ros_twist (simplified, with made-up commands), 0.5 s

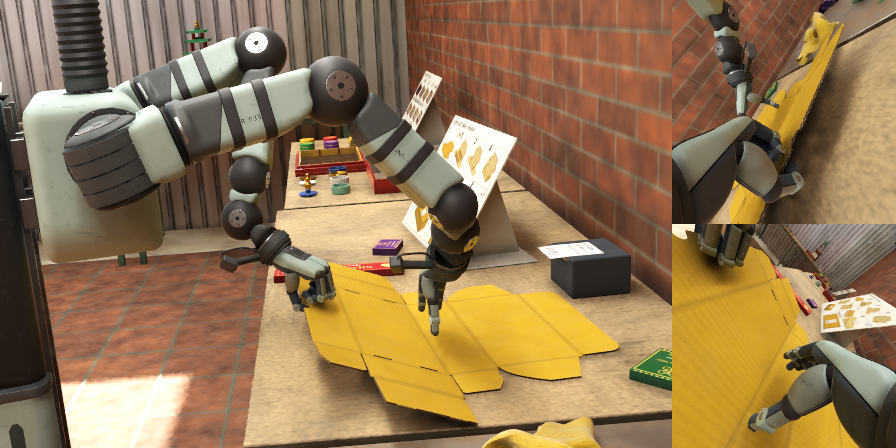R 531 -110 50, -7 5 -100, 23 97 3, 80, tips 13 -7 104, 18 89 104, 1 81 108, -11 90 102. L 369 -25 59, 16 -12 -98, -77 61 -20, 0, tips 14 -24 91, 17 -28 64, 5 -36 62, -9 -34 56. Base. Camera 55 -1273 537, 26 93 -25, 95 -29 -7

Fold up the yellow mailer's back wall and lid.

right_twist: {linear: {x: -0.172, y: -0.011, z: 0.007}, angular: {x: -0.03, y: -0.14, z: 0.00}}
right_gripper: {position: 0.081}
right_thumb: {thumb_x: 0.000, thumb_y: -0.002, thumb_z: -0.001}
right_index: {index_x: 0.000, index_y: 0.000, index_z: 0.000}
right_middle: {middle_x: 0.003, middle_y: 0.009, middle_z: -0.002}
right_ring: {ring_x: 0.000, ring_y: 0.000, ring_z: 0.000}
left_twist: {linear: {x: -0.006, y: 0.002, z: -0.002}, angular: {x: 0.00, y: 0.00, z: 0.00}}
left_gripper: {position: 0.000}
left_thumb: {thumb_x: 0.000, thumb_y: 0.000, thumb_z: 0.000}
left_index: {index_x: 0.000, index_y: 0.000, index_z: 0.000}
left_middle: {middle_x: 0.000, middle_y: 0.000, middle_z: 0.000}
left_ring: {ring_x: 0.000, ring_y: 0.000, ring_z: 0.000}
cmd_vel: {linear: {x: 0.000, y: 0.000}, angular: {z: 0.000}}
